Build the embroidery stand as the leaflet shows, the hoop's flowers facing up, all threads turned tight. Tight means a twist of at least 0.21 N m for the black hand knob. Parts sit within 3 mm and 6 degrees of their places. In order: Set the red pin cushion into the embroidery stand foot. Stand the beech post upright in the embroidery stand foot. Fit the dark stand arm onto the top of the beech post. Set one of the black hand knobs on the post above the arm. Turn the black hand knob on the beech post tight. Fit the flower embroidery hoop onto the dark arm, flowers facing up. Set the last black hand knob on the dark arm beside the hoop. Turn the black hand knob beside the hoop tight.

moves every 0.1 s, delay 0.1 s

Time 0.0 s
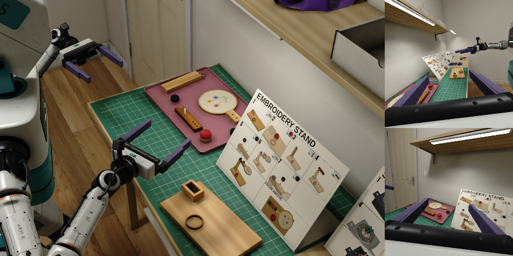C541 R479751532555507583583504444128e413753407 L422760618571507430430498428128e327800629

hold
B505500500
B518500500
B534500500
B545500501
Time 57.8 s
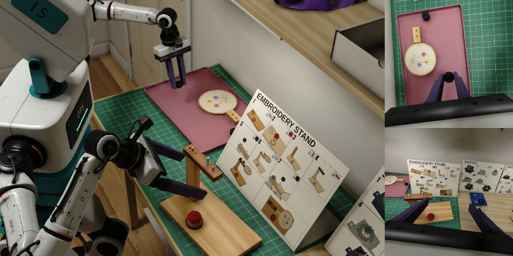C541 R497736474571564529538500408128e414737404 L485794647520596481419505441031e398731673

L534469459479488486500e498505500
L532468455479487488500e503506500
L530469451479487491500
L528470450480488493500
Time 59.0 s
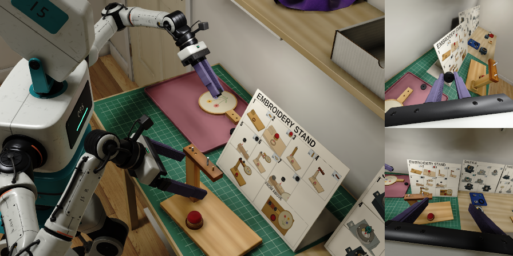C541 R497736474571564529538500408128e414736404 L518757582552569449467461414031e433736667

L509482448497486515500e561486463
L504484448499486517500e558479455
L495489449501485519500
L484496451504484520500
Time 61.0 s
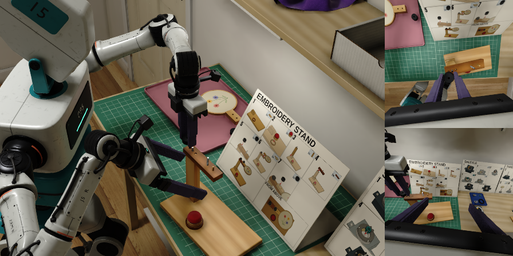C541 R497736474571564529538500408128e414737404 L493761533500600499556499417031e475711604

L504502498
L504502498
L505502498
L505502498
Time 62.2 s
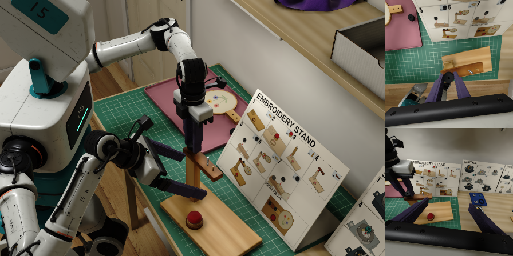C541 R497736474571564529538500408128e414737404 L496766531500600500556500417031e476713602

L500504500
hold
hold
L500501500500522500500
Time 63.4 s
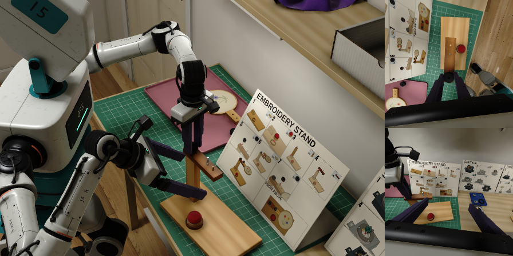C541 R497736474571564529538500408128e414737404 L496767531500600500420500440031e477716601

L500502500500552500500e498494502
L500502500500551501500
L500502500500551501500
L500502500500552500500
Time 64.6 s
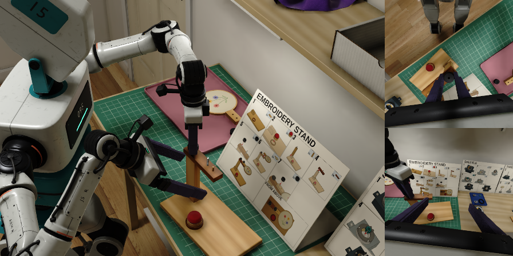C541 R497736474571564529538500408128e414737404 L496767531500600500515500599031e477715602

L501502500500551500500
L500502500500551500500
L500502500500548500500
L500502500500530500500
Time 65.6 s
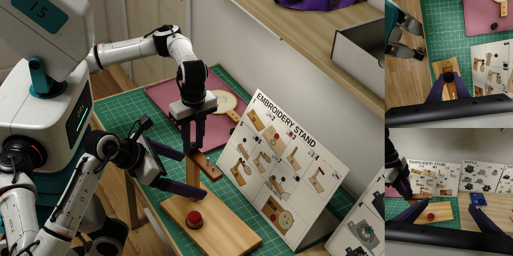C541 R497736474571564529538500408128e414737404 L496767531499600500585501552031e478718601

hold
L500500500500500500511
hold
hold
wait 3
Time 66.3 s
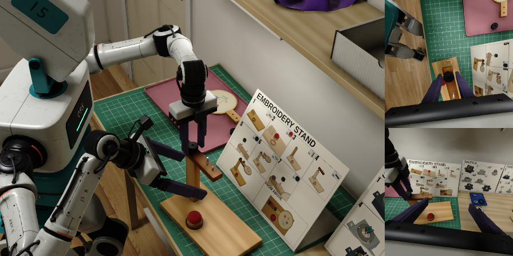C541 R497736474571564529538500408128e414737404 L496767531499600500585501552042e478719601

L500500500500498500500
L500501500500481500500e498493502
L500502500500460500500e496485503
L500501500500449500500
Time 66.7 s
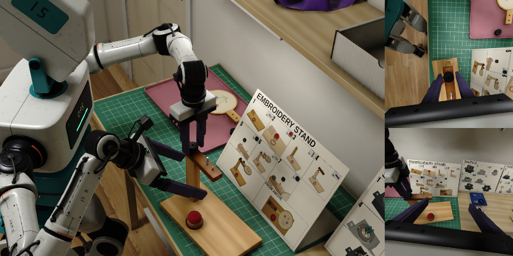C541 R497736474571564529538500408128e414737404 L496767531499600500566500575042e477715602

L500500500500447500500
L500500500500447500500
L500500500500447500500
L500500500500447500500e497490500
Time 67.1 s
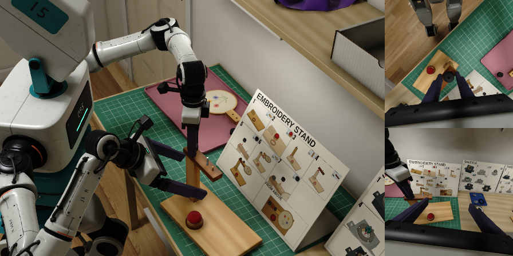C541 R497736474571564529538500408128e414737404 L496767531500600500491500600042e476713602

L500500500500448500500
L500500499500448500500
L500500500500447500500
L500500500500447500500
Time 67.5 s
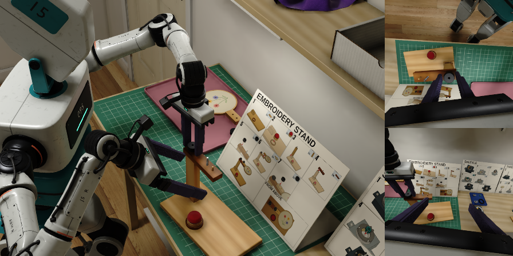C541 R497736474571564529538500408128e414737404 L496767531500600500422500562042e475709602

L500500500500447500500
L501500500500447500500e495489500
L500500500500447500500
L500499500500448500500
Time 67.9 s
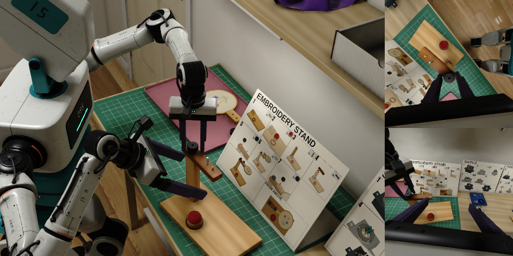C541 R497736474571564529538500408128e414737404 L496767531500600500401500486042e473705602

L500500500500448500500
L500500500500447500500
L500500500500447500500
L500500500500447500500
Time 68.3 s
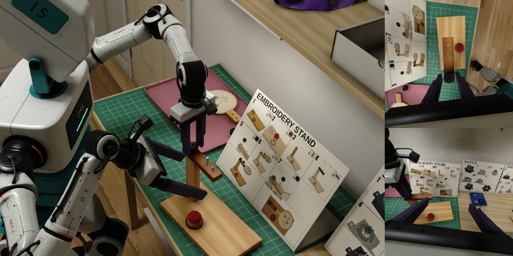C541 R497736474571564529538500408128e414737404 L496767531499600500442500419042e471701602

L500500500500447500500
L499500500500448500500
L500500500501448500500
L500500500501447500500
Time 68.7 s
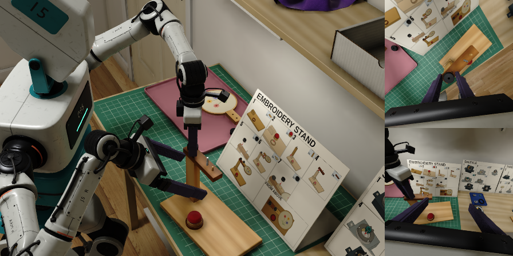C541 R497736474571564529538500408128e414737404 L496767531499600500518500402042e469697601

L500499500500447500500
L500500500500447500500
L500500500500449500500
L500500499500466500500
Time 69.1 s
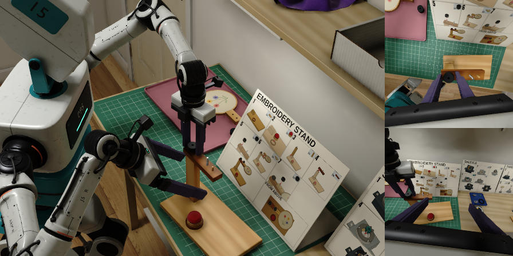C541 R497736474571564529538500408128e414737404 L496767531500600500583500445042e466692599

L500500500500487500500
hold
L500500500500500500500
hold
L500500500500500500460
L500500500500500500460
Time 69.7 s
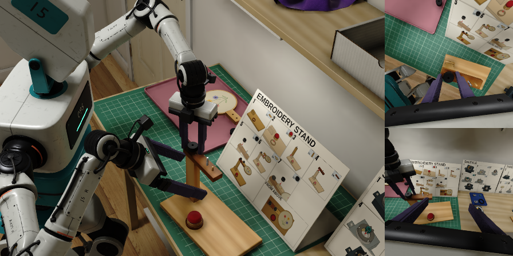C541 R497736474571564529538500408128e414737404 L496767531500600500589500455042e465692599

L500500500500500500460
L500500500500500500461
L500500500500502500500
L500500500500518500500
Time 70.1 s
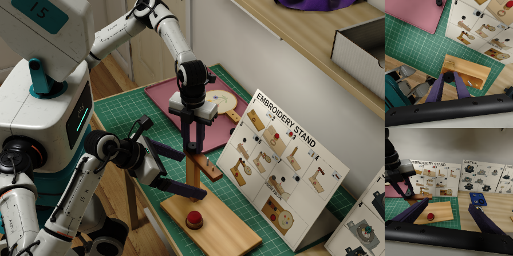C541 R497736474571564529538500408128e414737404 L496767531500600500589500454031e466692599

L500500500500539500500
L500500500500550500500e506509504
L500500500500552500500
L500500500500553500500
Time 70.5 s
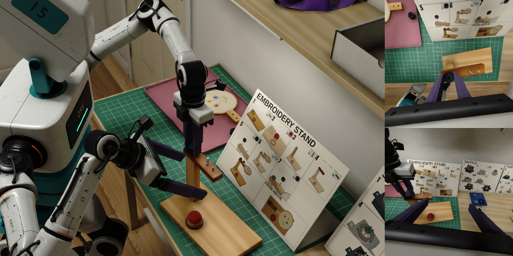C541 R497736474571564529538500408128e414737404 L496767531499600500540501408031e468696600

L501500500499553500500
L501500501499552500500
L500500500500552500500
L500500500500552499500e504507501
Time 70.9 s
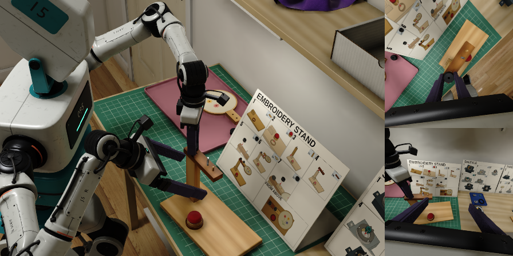C541 R497736474571564529538500408128e414737404 L496767531499600500462500408031e471701602

L500500500499552499500
L500500500499553500500
L501500499500553500500
L500500499500552500500
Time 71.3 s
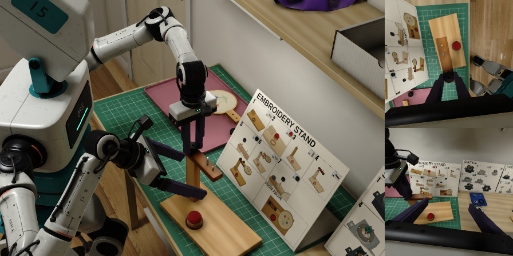C541 R497736474571564529538500408128e414737404 L496767531499600500407499463031e473705602

L500500500499552500500
L500500500499553500500e502506502
L500500500499553500500
L500500499499552500500
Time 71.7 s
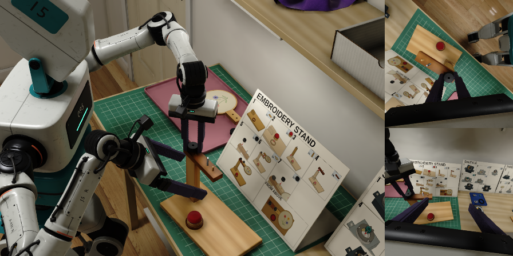C541 R497736474571564529538500408128e414737404 L496767531500600500409499542031e475709602

L500500500499552500500
L500500500499553500500
L500500499500553500500
L500500499500552500500
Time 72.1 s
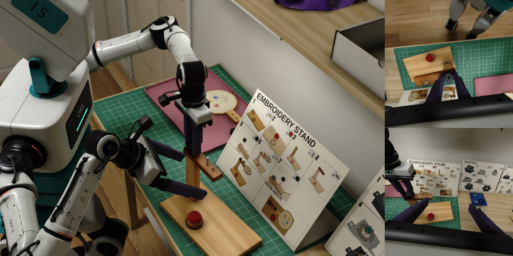C541 R497736474571564529538500408128e414737404 L496767531500600500467500594031e476713602

L500500500499552500500e501503501
L500500500499552500500
L500500500500552500500
L500500499500553500500
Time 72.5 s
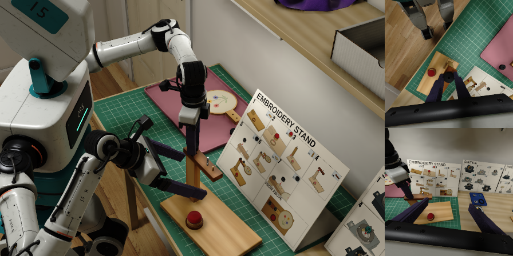C541 R497736474571564529538500408128e414737404 L496767531500600500544500590031e477715602

L500500500500551500500
L500500500500535500500
hold
L500500500500502500500
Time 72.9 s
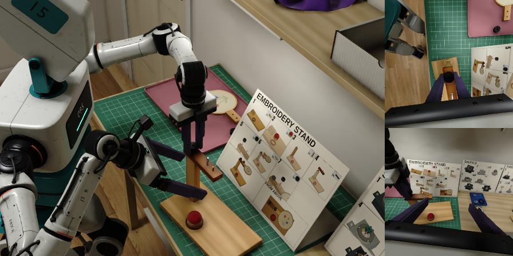C541 R497736474571564529538500408128e414737404 L496767531500600500582500557031e477717601

hold
L500500500500500500511
hold
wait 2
L500500500500499500500
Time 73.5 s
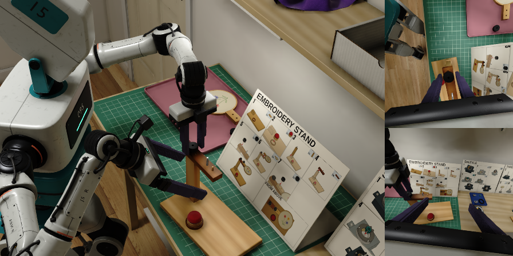C541 R497736474571564529538500408128e414737404 L496767531500600500582500557042e477717601

L500500500500482500500
L500500500500461500500
L500500500500450500500
L500500500500448500500e498493501
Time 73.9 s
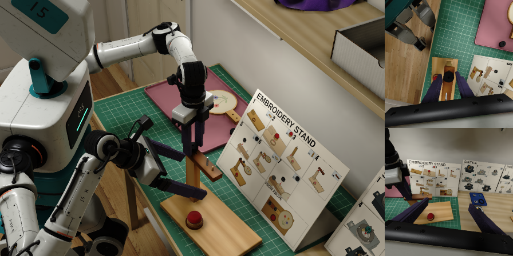C541 R497736474571564529538500408128e414737404 L496767531500600500546500589042e477716602

L500500500500447500500
L500500501500447500500
L500500500500448500500
L500500500500448500500e497491501
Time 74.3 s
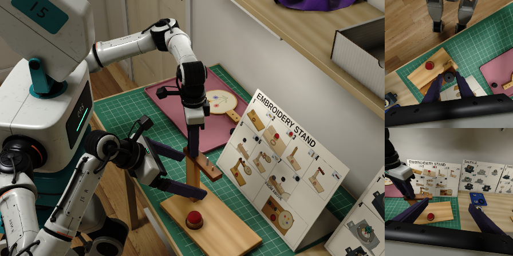C541 R497736474571564529538500408128e414737404 L496768531500600500468500595042e476713602

L500500500500447500500
L500500500500447500500
L500500500500448500500
L500500500500448500500
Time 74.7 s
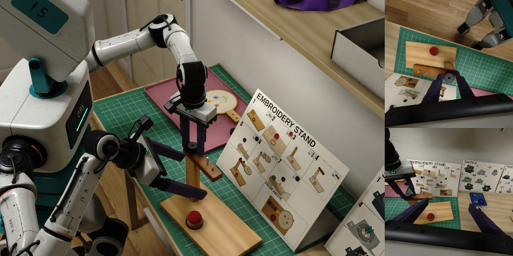C541 R497736474571564529538500408128e414737404 L496768531500600501410499543042e475709602

L500500500500448500500e496490501
L500500500500448500500
L500500500500447500500
L500500500500447500500
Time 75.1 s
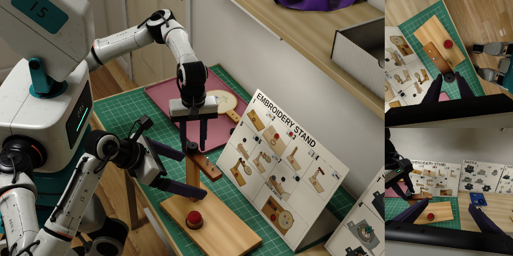C541 R497736474571564529538500408128e414737404 L496768531499600500407499464042e473705602

L500500500500448500500
L500499500500448499500e494488499
L499499500500448500500
L499500499500448500500
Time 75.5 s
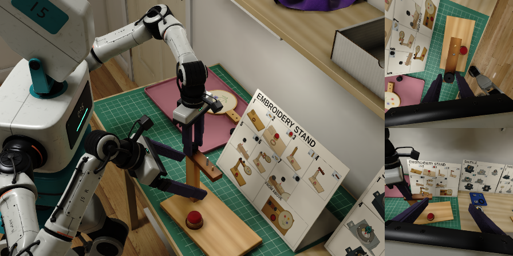C541 R497736474571564529538500408128e414737404 L496767531499600500461500408042e471701602

L500500500500447500500
L500500500500447500500
L500500500501448500500e493486496
L500500500501448500500
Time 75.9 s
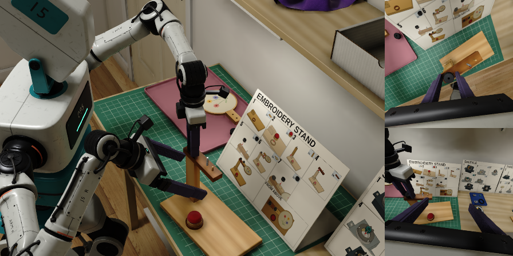C541 R497736474571564529538500408128e414737404 L496768531499600500539500408042e469696601

L501499500500448500500
L500500500500449500500
L500500500500465500500
L500500500500487500500
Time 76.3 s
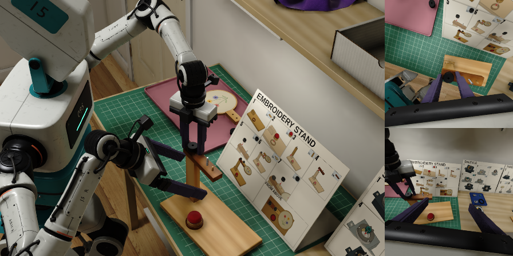C541 R497736474571564529538500408128e414737404 L496767531500600500589500454042e466692599

hold
L500500500
L500500500500500500460
L500500500500500500460
L500500500500500500460
hold
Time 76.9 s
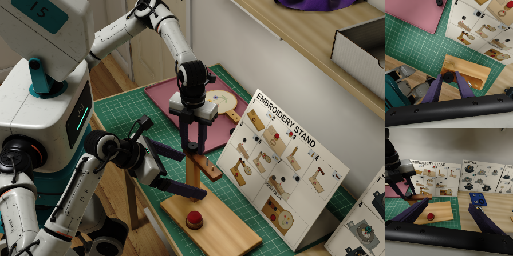C541 R497736474571564529538500408128e414737404 L496767531500600500590500456040e466692599

L500500500500500500460
hold
L500500500500502500500
L500500500500518500500
L500500500500539500500
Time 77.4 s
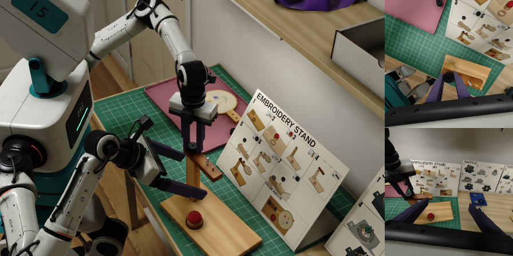C541 R497736474571564529538500408128e414737404 L496767531500600500587501452031e466693600

L500500500500550500500
L500500500500552500500
L500500500500553500500e505509503
L500500500499553500500
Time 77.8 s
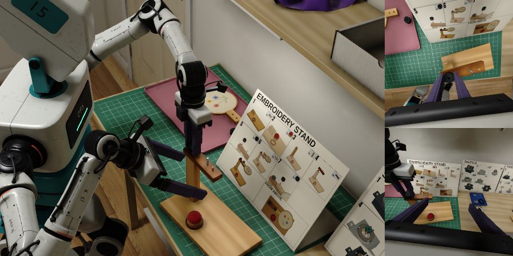C541 R497736474571564529538500408128e414737404 L496768531500600500531501405031e469697601

L500500500499552500500
L500500500500552500500
L500500500500553500500
L500500500500553500500
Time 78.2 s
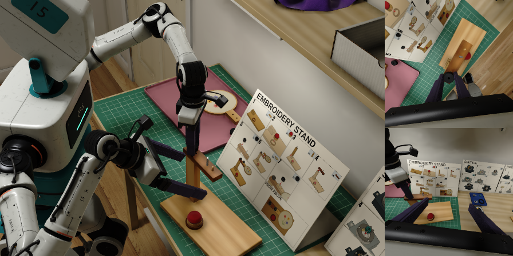C541 R497736474571564529538500408128e414737404 L496768531500600500453500412031e472703602

L500500500500552500500
L500500500500552500500e503508501
L500500500499553500500
L500500500499553500500
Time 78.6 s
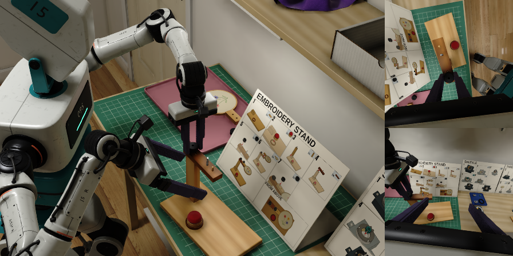C541 R497736474571564529538500408128e414737404 L496768531500600500404500472031e474707602

L500500500500552500500
L500500500500552500500e502505499
L500500500500553500500
L500500500500553500500
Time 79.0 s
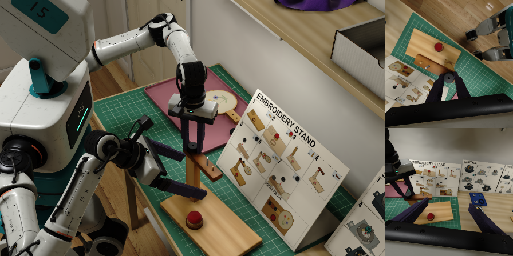C541 R497736474571564529538500408128e414737404 L496768531500600500413500550031e475710602

L500500500500553500500
L500500500500553500500
L500500500500552500500
L500500500500552500500
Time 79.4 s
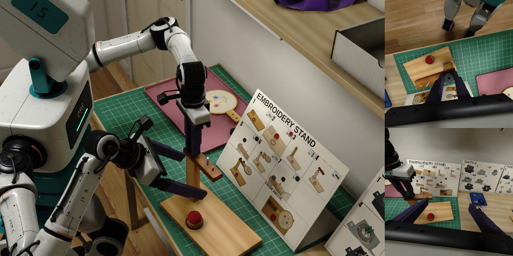C541 R497736474571564529538500408128e414737404 L496768531500600500477500597031e476714602

L500500500500553500500e501504500
L500500500500553500500
L500500500500552500500
L500501500500551500500
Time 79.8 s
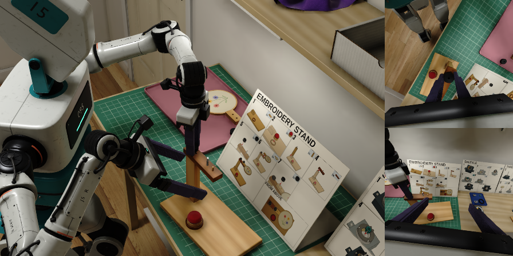C541 R497736474571564529538500408128e414737404 L496768531500600500554500584031e477716602

L500500500500535500500
L500500500500514500500
hold
hold
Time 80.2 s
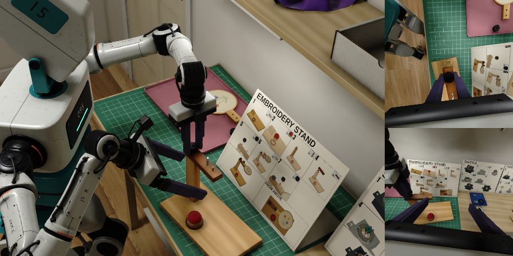C541 R497736474571564529538500408128e414737404 L496768531500600500583500556031e477718602

L500500500500499500511
hold
hold
hold
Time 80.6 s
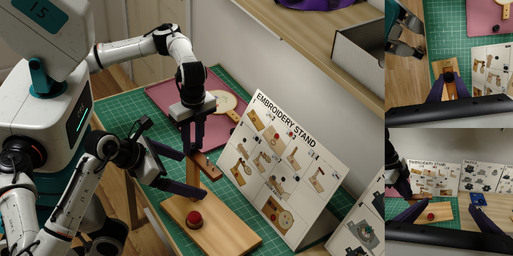C541 R497736474571564529538500408128e414737404 L496768531500600500583500556039e477718602

hold
hold
L500500500500492500500
L500500500500471500500
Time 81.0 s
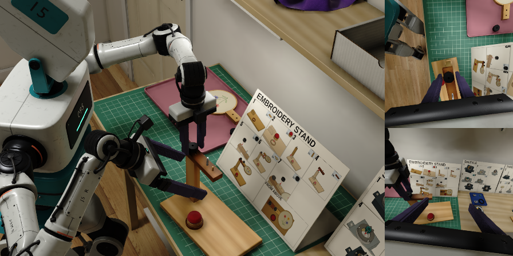C541 R497736474571564529538500408128e414737404 L496768531500600500580500560042e477717602

L500500500500454500500
L500500500500448500500e498492501
L500500500500448500500
L500500500500448500500
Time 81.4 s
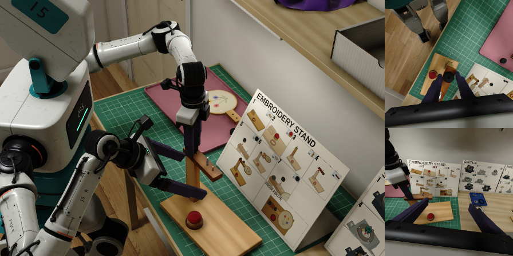C541 R497736474571564529538500408128e414737404 L496768531500600500518500598042e477715602

L500500500500447500500
L501500500500447500500
L500500500500447500500e497491501
L500500500500447500500
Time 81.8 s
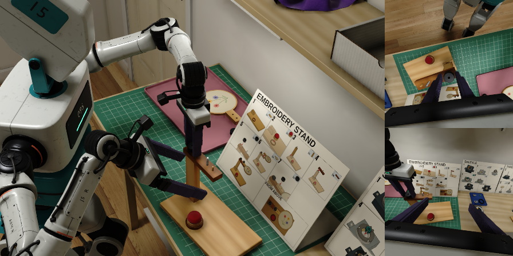C541 R497736474571564529538500408128e414737404 L496768531500600501441499581042e476712602

L500500500500447500500
L500500500500448500500
L500500500500448500500
L500500499500447500500e496490501
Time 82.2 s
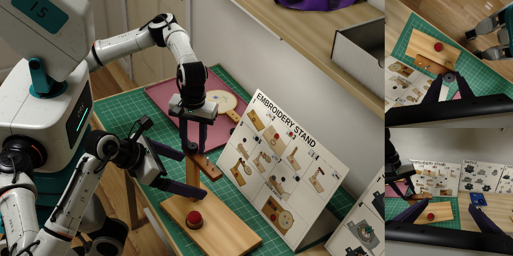C541 R497736474571564529538500408128e414737404 L496768531499600501401499514042e475709602

L500500500500447500500
L500500500500447500500
L500500500500448499500
L500500500500448499500
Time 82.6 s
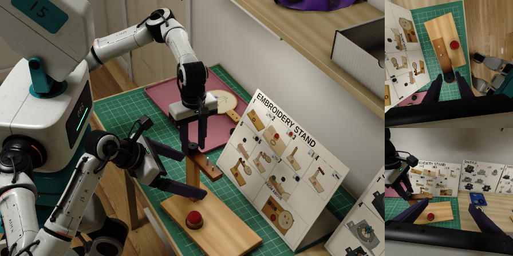C541 R497736474571564529538500408128e414737404 L496768531500600500422500438042e473705602

L500500500500447500500e494488499
L500500500500447500500
L500499500500447500500
L500500500500448500500
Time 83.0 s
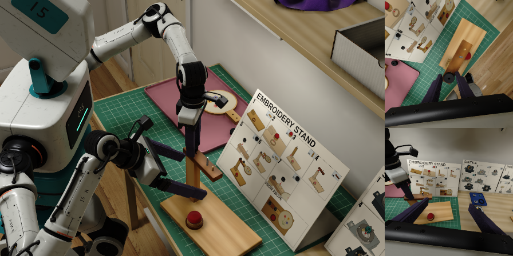C541 R497736474571564529538500408128e414737404 L496768531500600500491500400042e470700602

L500500500500448500500
L500500500500447500500
L499500500500447500500e492486495
L500500500500447500500
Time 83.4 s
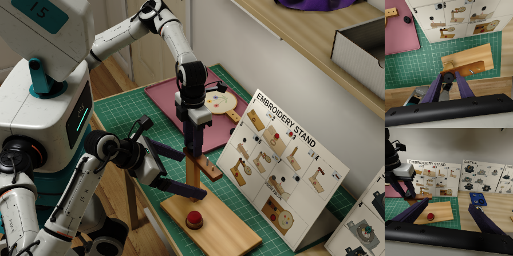C541 R497736474571564529538500408128e414737404 L496768531500600500566500425042e468695600

L500499500500456500500
L500500500500477500500
L500500500500493500500
L500500500
